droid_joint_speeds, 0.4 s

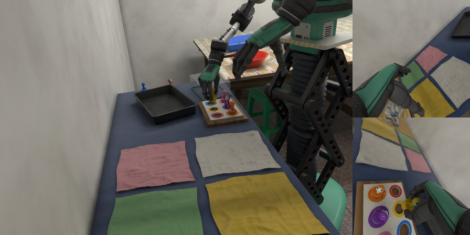R joints -12 49 -24 122 25 -50 17, 344 -181 91, 0 -1 -100, 89 45 0, 27, tips 15 25 124, 24 67 125, 6 67 125, -10 43 56, -22 41 51. L joints 33 66 -21 110 75 -71 -1, 480 296 350, 1 -1 -100, -87 49 -1, 96, tips 15 12 123, 21 -106 124, 4 -106 125, -13 -107 122, -28 -104 102. Torso joints 394. Base. Camera 968 875 608, -34 -83 -44, -89 43 -11

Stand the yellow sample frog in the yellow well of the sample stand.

[-0.01, -0.09, -0.08, -0.18, -0.09, 0.15, -0.04, 0.87, 0.000, 0.000, 0.000, 0.000, 0.000, 0.000, 0.000, 0.000, 0.000, 0.000, 0.000, 0.000, 0.000, 0.000, 0.000, -0.01, 0.01, 0.01, 0.01, 0.00, 0.00, 0.00, 0.00, 0.000, 0.000, 0.000, 0.000, 0.000, 0.000, 0.000, 0.000, 0.000, 0.000, 0.000, 0.000, 0.000, 0.000, 0.000, 0.000, 0.000, 0.000, 0.000]
